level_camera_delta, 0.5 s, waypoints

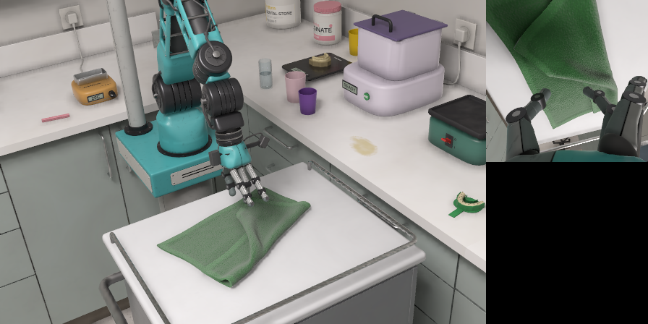R -66 761 1141, 8 98 -20, 52 -21 -83, 46, tips 0 -31 122, 19 85 110, 0 30 123, -19 87 108. Camera 859, -4 51 86, 100 7 0

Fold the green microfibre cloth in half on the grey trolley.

R457513395509427513499t500500500i500501499m500500500r500500500
